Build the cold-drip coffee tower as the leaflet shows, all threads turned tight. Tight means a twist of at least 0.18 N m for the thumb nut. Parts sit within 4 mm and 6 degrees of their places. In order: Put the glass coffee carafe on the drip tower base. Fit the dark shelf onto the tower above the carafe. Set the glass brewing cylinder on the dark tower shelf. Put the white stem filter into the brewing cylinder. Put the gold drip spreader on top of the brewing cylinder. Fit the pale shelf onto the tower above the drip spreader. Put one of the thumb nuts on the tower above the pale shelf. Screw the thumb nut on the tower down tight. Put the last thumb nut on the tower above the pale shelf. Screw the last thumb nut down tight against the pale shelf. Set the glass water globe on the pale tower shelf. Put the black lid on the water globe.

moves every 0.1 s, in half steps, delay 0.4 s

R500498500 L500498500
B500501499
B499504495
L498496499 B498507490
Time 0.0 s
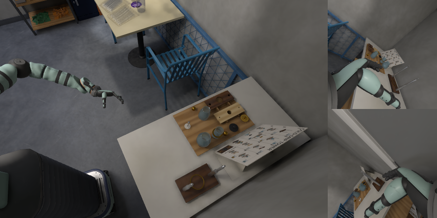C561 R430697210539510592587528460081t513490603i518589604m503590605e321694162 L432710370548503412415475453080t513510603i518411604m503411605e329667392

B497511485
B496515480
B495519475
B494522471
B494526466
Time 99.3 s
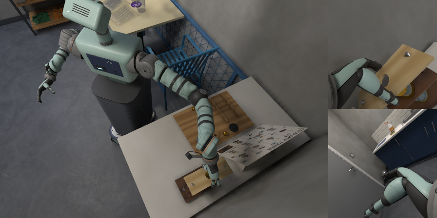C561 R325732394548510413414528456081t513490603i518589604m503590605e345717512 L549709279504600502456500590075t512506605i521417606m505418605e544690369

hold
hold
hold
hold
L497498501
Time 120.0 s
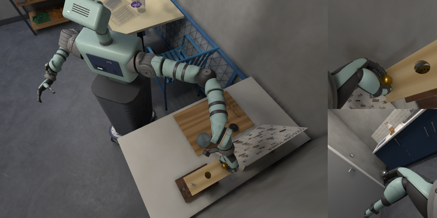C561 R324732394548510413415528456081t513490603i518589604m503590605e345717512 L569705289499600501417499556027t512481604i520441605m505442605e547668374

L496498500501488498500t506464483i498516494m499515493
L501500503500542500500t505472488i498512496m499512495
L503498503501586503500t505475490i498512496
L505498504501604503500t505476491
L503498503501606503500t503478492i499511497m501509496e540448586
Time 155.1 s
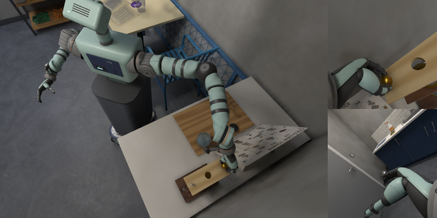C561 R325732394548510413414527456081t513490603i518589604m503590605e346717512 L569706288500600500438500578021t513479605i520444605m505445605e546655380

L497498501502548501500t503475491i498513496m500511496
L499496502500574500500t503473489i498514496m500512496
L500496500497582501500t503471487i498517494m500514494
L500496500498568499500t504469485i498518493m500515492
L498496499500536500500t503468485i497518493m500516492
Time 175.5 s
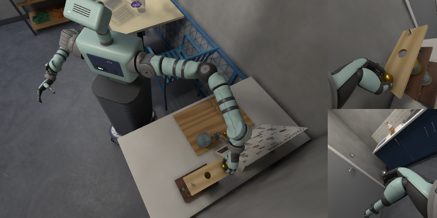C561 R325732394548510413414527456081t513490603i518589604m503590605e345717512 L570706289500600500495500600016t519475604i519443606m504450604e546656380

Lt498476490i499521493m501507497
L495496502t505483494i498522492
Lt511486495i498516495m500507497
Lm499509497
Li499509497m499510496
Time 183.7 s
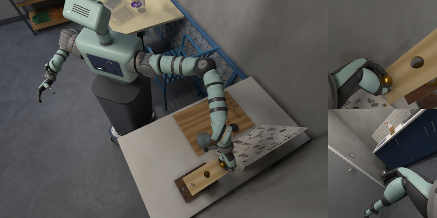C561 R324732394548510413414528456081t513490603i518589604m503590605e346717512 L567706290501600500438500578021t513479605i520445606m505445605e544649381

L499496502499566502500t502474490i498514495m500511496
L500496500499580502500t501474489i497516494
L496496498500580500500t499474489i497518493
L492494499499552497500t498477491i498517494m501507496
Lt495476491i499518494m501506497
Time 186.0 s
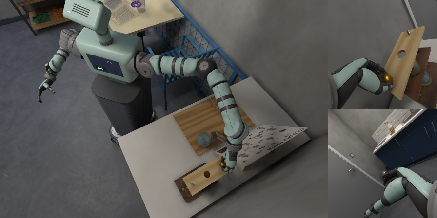C561 R325732394548510413414527456081t513490603i518589604m503590605e346717512 L568706290500600499495501600019t518478605i520444606m504448604e546652382

Lt496504500m501494501
Lt496502500
Lt498500500
L497496501500502500500t499499500i499500500m501499500
L493496501502506501500
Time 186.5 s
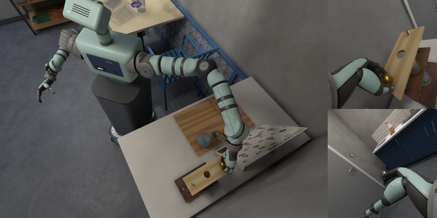C561 R325732394548510413414527456081t513490603i518589604m503590605e346717512 L568706290500600499496501600029t515482604i520440605m504441605e546651382

L493496501502484501500i500501500
L496496500501444498500
L497494501501420498500
L496496500500416500500
L497496501498436499500
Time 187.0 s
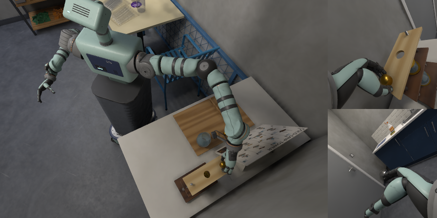C561 R325732394548510413414527456081t513490603i518589604m503590605e346717512 L567706290500600500492500600030t513482604i520439605m505440605e545651382

L500496500498470499500
hold
hold
Li500499500
L499496502500502500500t499495500i500504500m500505500
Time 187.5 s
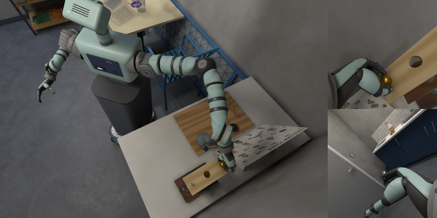C561 R324732394548510413415528456081t513490603i518589604m503590605e346717512 L567706290501600500438500578030t513482604i520440605m505439605e544649381

L500496500500504500500
L500496500500502500500
L500496500500498500500t500499500i500504500m500505500
L499496502500500500500t500501500i500504500
Li500504500m500504500
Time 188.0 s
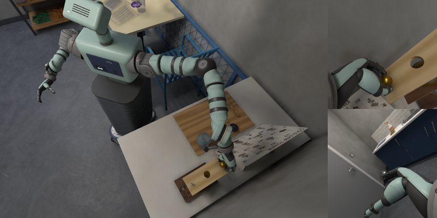C561 R324732394548510413414528456081t513490603i518589604m503590605e346717512 L567706290500600500439500579024t513479604i520442605m505443605e544649381

Lt501492499i499502500m500503499
L497496501500504500500t502477493i498508498m499509496
L497498503500534500500t504465485i497514494m499515492
L497498501500566500500t504464482i498516493m499517491
L498496499500580500500t502466484i498519493m500518491
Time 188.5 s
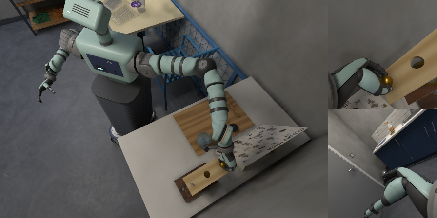C561 R325732394548510413414527456081t513490603i518589604m503590605e346717512 L567706290500600500439500579021t513480605i520446605m505446606e544649381

L496496498500578500500t500471487i498518494m500515493
L494494498498550499500t499469486i497520493m500516493
L490494498500520500500t496471487i496518493m499513494
Lt494473489i498516494m501510495
Lt492477491i498513496m502509496
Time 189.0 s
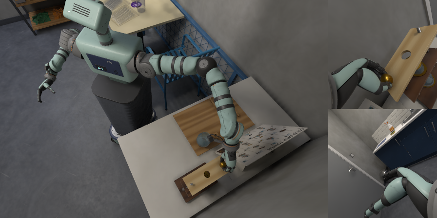C561 R325732394548510413414527456081t513490603i518589604m503590605e345717512 L568706290500600500489500599016t518475604i521444605m505448605e545651382

L497496501500500500500t492478492i499514496m502508496
L496496500t491478492
Lt490478491m500507496
hold
L497496501500500500500
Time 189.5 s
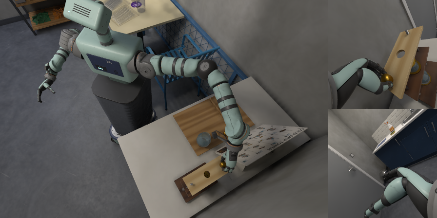C561 R325732394548510413414527456081t513490603i518589604m503590605e345717512 L568706290501600500497500600016t519476604i520444605m505449605e546652382

hold
Lt490478491i498514495m501508496
hold
hold
Lt504485495i497514495
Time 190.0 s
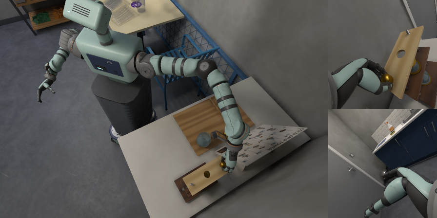C561 R324732394548510413414528456081t513490603i518589604m503590605e345717512 L568706290501600500496500600017t517476604i521444606m504449605e546652382

Lt512487496i497512496m499507497
hold
Lt511489497i498511497
Lt510496499i499507498m500500499
Lt507508503i500499500m500491502
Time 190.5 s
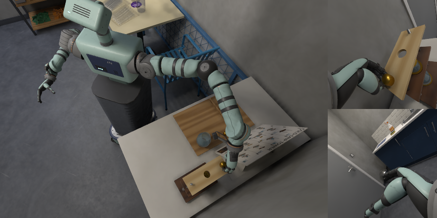C561 R325732394548510413414527456081t513490603i518589604m503590605e345717512 L569706290501600500497500600001t502464599i520447605m505453603e546652382

Lt506517504i500493500m501485503
Lt507518504i500492500
Lt509517503i500494500
Lt508511501
Lt503503500i500499500
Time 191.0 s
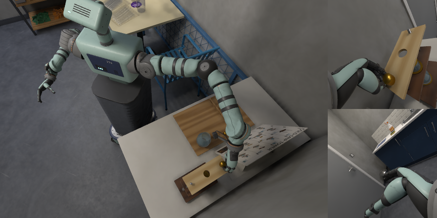C561 R325732394548510413414527456081t513490603i518589604m503590605e345717512 L569706290501600500497500600011t505469602i520444605m505448604e546652382

Lt500498500i500501500
L496498500500504500500
L491496501500500500500
L493496501500466500500
L495496502500430500500
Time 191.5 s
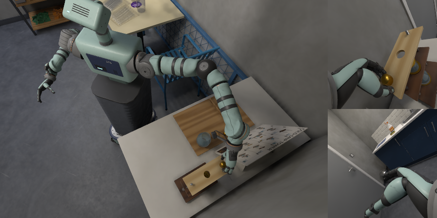C561 R324732394548510413414528456081t513490603i518589604m503590605e346717512 L568706290501600500497500600033t514485604i520438605m506440605e546652382

L495494502500416500500
L496494500500418500500
L500496500498448499500
L503496499498480499500
hold
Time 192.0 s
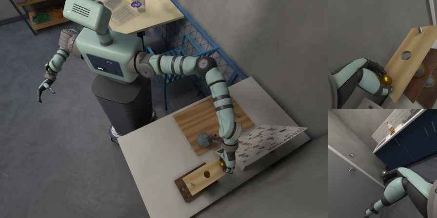C561 R325732394548510413414527456081t513490603i518589604m503590605e346717512 L567706290500600501457499590030t513482605i520440605m506440605e544648382

hold
L499496502500504500500t500497500i500502500m500503500
L501496503500506500500t500495500i500504500m500506500
L500496500500500500500t499495500i500504500
L500496500500496500500t499495500i500504500m500506500
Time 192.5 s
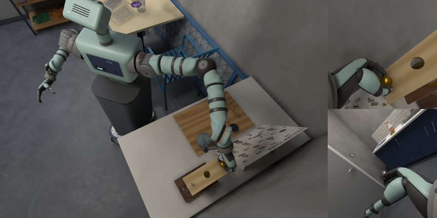C561 R325732394548510413414527456081t513490603i518589604m503590605e346717512 L567706290500600500437500577030t513482605i520440605m506440605e544649381

L499498502500500500500t499500500i500504500m500501500
L499496502500504500500i500504500
L499496502500500500500t501492498i500503499m499505498
L497498501500502500500t502477492i499509497m499512495
L497498501500534500500t503472489i498511496m499514494
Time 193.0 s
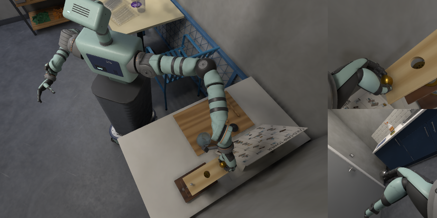C561 R325732394548510413414528456081t513490603i518589604m503590605e346717512 L567706290500600501438500578022t513479605i520444605m506445606e544649381

L497496501500568500500t502474490
L497496501500580500500t501474490i498512496m500513494
L496496498497578501500t501474489i498515495m500514494
L493494497497550501500t500471487i498518494m500514493
L490494498500520500500t497469485i499519493
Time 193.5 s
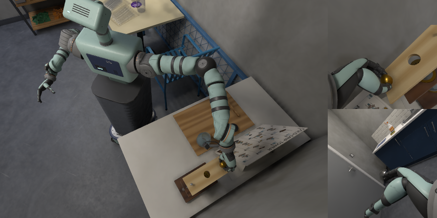C561 R325732394548510413415527456081t513490603i518589604m503590605e346717512 L568706290500600501460499592017t514476604i520444605m505447605e544648382

Lt495470486i499518494
Lt494471487i499517494m499511494
L494496500500500500500t493473488i498516494m500510495
hold
L496496500t493473488
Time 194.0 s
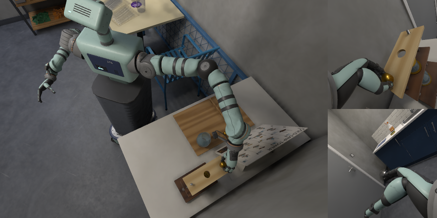C561 R325732394548510413414527456081t513490603i518589604m503590605e345717512 L568706290500600500497500600016t519476604i520444605m505450605e546652382

hold
L497496501500500500500t491473488
hold
Lt503478491i499518494m499509496
Lt510485494i499514496m499508497
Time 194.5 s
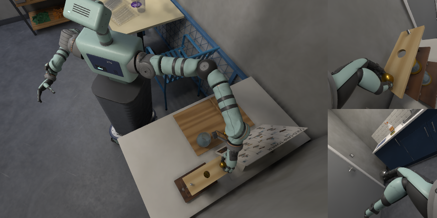C561 R325732394548510413414527456081t513490603i518589604m503590605e345717512 L568706290500600500496500600016t515475604i519444605m506449605e546652382

Lt511485494
Li498511497
Lt508487493i498510496m498511494
Lm498512494
Lt507489493i499510496
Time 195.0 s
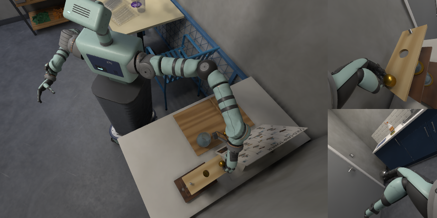C561 R324732394548510413414528456081t513490603i518589604m503590605e345717512 L568706290500600499496501600000t507459599i519453603m506453604e546652382

Lt505498498i500504498m499506497
L496498505t504514503i501493501m500494500
Lt503526506i501485502m500486502
Lt504527506i501484502m500486502
Lt504530506i501490501
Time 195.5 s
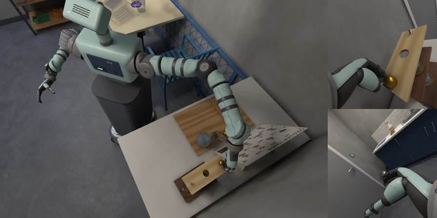C561 R325732394548510413414528456081t513490603i518589604m503590605e345717512 L569706290500600499496501600000t509457598i519455603m506452605e546652382

Lt504525504m500496500
Lt504522503
Lt504509501m500500499
L493494501501504498500t500495500
L487494501501500498500t498490500m500501500
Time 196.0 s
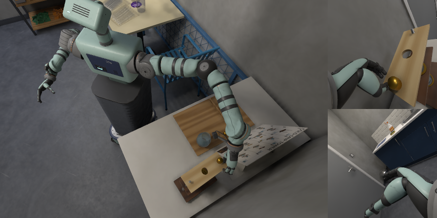C561 R325732394548510413415528456081t513490603i518589604m503590605e345717512 L568706290500600500496500600032t511484603i520440605m505438606e546652382

L491496501502466501500t498490500m500501500
L497496501502430501500
L497496501500416500500t500496500
L494496500498420499500t501496500
L496496498499450497500t502495500
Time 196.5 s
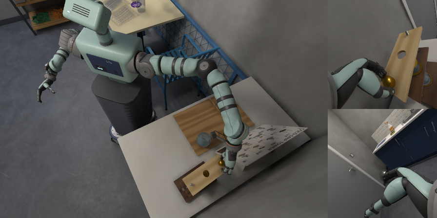C561 R325732394548510413414527456081t513490603i518589604m503590605e346717512 L567706290500600501487499599034t513486604i520440605m505439606e545650382

L501496498499482497500t502495500
L503498499500496500500t502494500
Lt502493499
Lt502492499
L498498499t501494499i500502500m500503499
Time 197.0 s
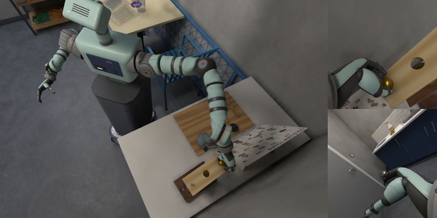C561 R324732394548510413415528456081t513490603i518589604m503590605e346717512 L567706290501600500437500578033t512485605i520440605m505439606e544649381

L497498501500504500500t501496500i500504501m500506500
L496498505t501497500
Li500504500m500505500
L499496502500498500500t500497500m500501500
L499496502500500500500t501488497i499505498m500504498
Lt502475493i498510497m500509496
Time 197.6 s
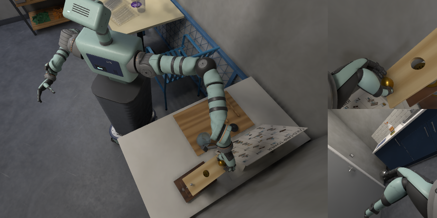C561 R324732394548510413414527456081t513490603i518589604m503590605e346717512 L566706291500600500438500579029t512484605i520442605m505443605e543647382

Lt504464485i498516494m499515493
L500496500500504500500t504464483i498515494m499514493
L499496497502534501500t504463483i498516494m499516492
L499496497500566500500t503464483
L503496499498582499500t502465484
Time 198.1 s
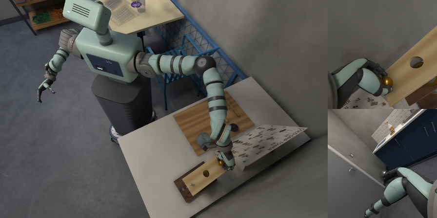C561 R324732394548510413415528456081t513490603i518589604m503590605e346717512 L566706291500600500438500579019t513480604i519448604m505448604e543647382

L501496498498580499500t499467485i497514494m500514493
L499496497498550499500t494472488i497514495m501512495
L497494497500520500500t489476490i497512495m501508496
Lt486478492i498511496m502506497
Lt484480493i499509497m501505498
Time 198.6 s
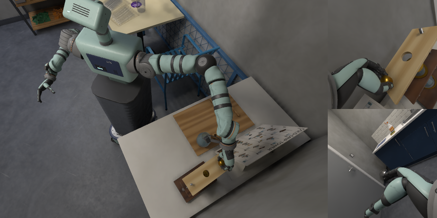C561 R324732394548510413415527456081t513490603i518589604m503590605e345717512 L566706292500600500482500598015t522477604i521448605m504450604e545649383

L496496498500500500500t486481494m501504498
hold
hold
Lt490480493
Lt492482494i499508497m500504498
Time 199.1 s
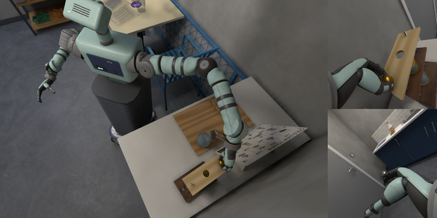C561 R325732394548510413414527456081t513490603i518589604m503590605e346717512 L567706291500600500497500600017t518479604i520447605m505451604e546650383

Lt500493498i499503499m500502499
Lt508502501i500499500m500499500
Li500499500m500498500
Lt506502500i500498500m500497500
Lt503502500i500497500m500497500
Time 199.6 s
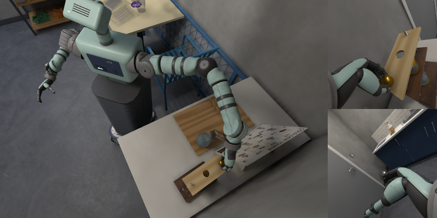C561 R325732394548510413414527456081t513490603i518589604m503590605e346717512 L567706291500600500496500600016t509478604i521447605m505451604e546650383

Lt502503499i500495500m500495500
L497496501t499502500m500493501
Lt498500499i500497500
Lt497498500m500496501
hold
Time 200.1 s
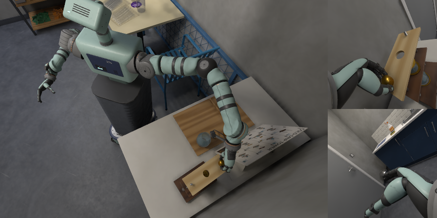C561 R325732394548510413414527456081t513490603i518589604m503590605e346717512 L566706291500600500497500600024t516483605i520444605m505448604e546651383

L497488501i500499500m501498500
L498476499t499501500i500497500m501497500
L503466499500496500500m501497500
L511458500500492500500
L522450500500484500500m500499500
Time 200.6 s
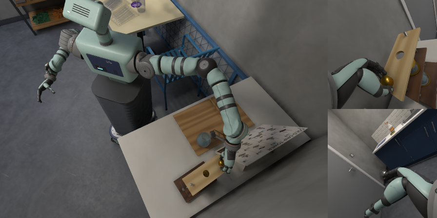C561 R325732394548510413414527456081t513490603i518589604m503590605e346717512 L566706291500600500497500600029t514483604i520441605m505441605e545650383

L533448499500476500500
L543452496500472500500
L553454498501466498500
L558458500499462497500
L563460504499462497500
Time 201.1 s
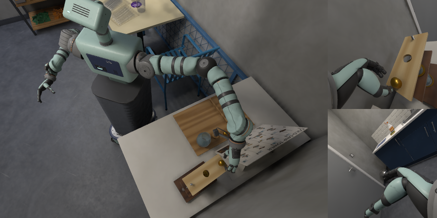C561 R325732394548510413414528456081t513490603i518589604m503590605e346717512 L570695291500600500488500599033t513484604i520438605m506438605e545650382

L565468510501464498500
L566478514500464500500
L561490519501464498500
L555500525502468496500
L542504524499474497500
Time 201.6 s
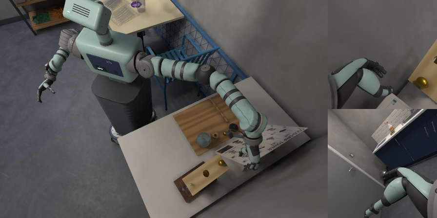C561 R325732394548510413414527456081t513490603i518589604m503590605e346717512 L586684291500600500456500590033t513484604i520438605m506438605e545659374

L531506519499480497500
L516502513501490498500
hold
hold
hold
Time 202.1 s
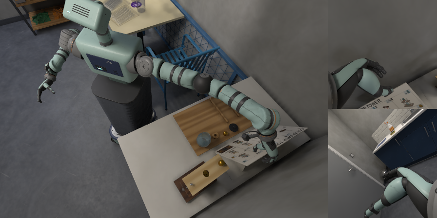C561 R325732394548510413414528456081t513490603i518589604m503590605e346717512 L601684297499600500432500573033t513484604i520438605m506438605e543661369

hold
hold
hold
Le499514491
hold
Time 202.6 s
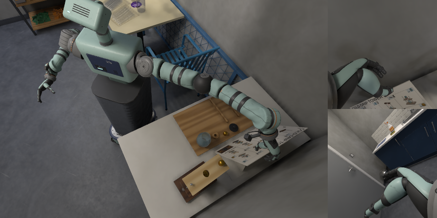C561 R325732394548510413414528456081t513490603i518589604m503590605e346717512 L603685298500600500430500571033t513484604i520438605m506438605e543661369

Le499514491
L499496502
Le498510495
hold
hold
hold
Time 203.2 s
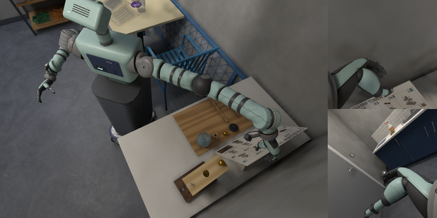C561 R325732394548510413414527456081t513490603i518589604m503590605e346717512 L603685297500600500430500571033t513484604i520438605m506438605e542664368

L504506510500492500500
L511520522500486500500
L515534532500480500500e529528545
L517544542500472500500e532530554
L516554550500468500500e534532559
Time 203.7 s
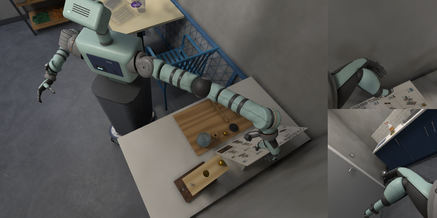C561 R325732394548510413414528456081t513490603i518589604m503590605e346717512 L603685298500600500429500570033t513484604i520438605m506438605e543666368

L513564553500466500500
L509570556502464501500
L506572559503462499500
L502576559501464498500
L498578558500464500500
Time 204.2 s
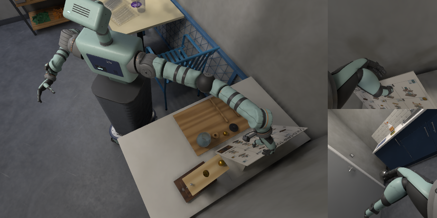C561 R325732394548510413414527456081t513490603i518589604m503590605e346717512 L607698308500600500414500551033t513484604i520438605m506438605e552674383

L496580557500464500500
L493582558502466501500
L493582560502466501500
L491580559500468500500
L489580558500470500500
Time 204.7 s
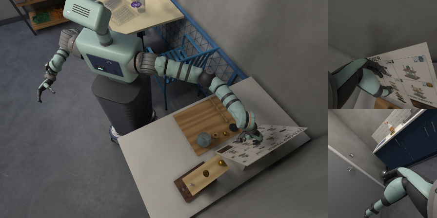C561 R325732394548510413414527456081t513490603i518589604m503590605e346717512 L609720324501600500402501519033t513484604i520438605m506438605e556686398

L488580560499470502500
L489578558499472502500
L490576556502474501500
L490568546502480501500
L492558536500486500500
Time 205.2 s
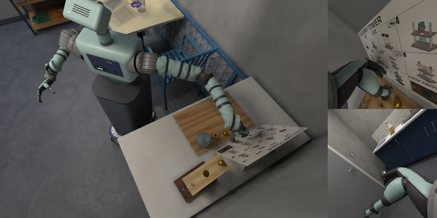C561 R325732394548510413414527456081t513490603i518589604m503590605e346717512 L607744340501600500401501487033t513484604i520438605m506438605e555697408

L495544524500490500500
L495528511
L497510503500498500500
L497500501
hold
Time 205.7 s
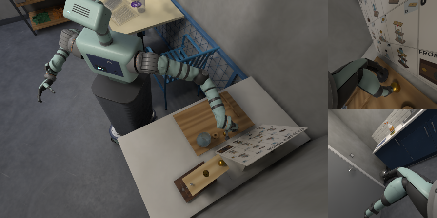C561 R325732394548510413414527456081t513490603i518589604m503590605e346717512 L605764353500600500405500468033t513484604i520438605m506438605e553705413

hold
L498504499
L498514499t500497500i500502500m500503500
L498524499t500495500i500504500m500505500
L498528499
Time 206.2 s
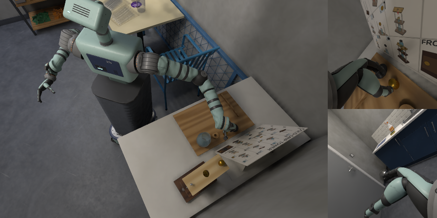C561 R325732394548510413414527456081t513490603i518589604m503590605e346717512 L604767354500600500406500467033t513484604i520438605m506438605e552706413

L498522499t500496500i500504500m500505500
L498514499t500501500i500504500m500505500
L498506499i500504500m500505500
L498500499i500504500m500505500
Li500504500m499500500
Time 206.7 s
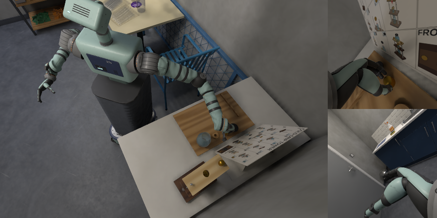C561 R325732394548510413414527456081t513490603i518589604m503590605e346717512 L604773354500600500406500467025t513480604i520442605m506443605e551710412

Li500504500m500499500
Li499504500
Lt500492499i499502500m500504499
Lt501485496i499504498m500508497
Lt502479494i499507497m499510496
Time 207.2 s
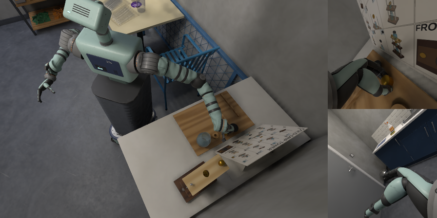C561 R325732394548510413414527456081t513490603i518589604m503590605e346717512 L604775354500600500406500467023t513482604i521447605m505446605e551710411

L498494499i499508497
L498488499t501485496m499508497
L498478499t501488498i498508498m500506498
L493462495500502500500
L490446487500504500500t501488497e512472503
